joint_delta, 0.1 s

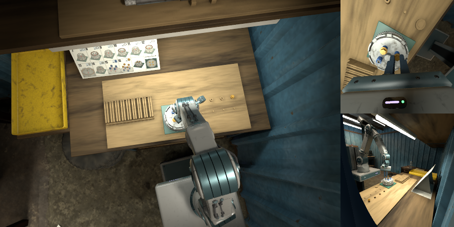R joints -15 20 -13 128 7 33 59, 439 23 119, -2 -1 -100, -89 -46 2, 12. Torso joints 564. Base. Camera 284 122 1128, 18 -5 -98, -23 -97 0

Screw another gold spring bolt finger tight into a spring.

R445508438499533504707497 B500500500
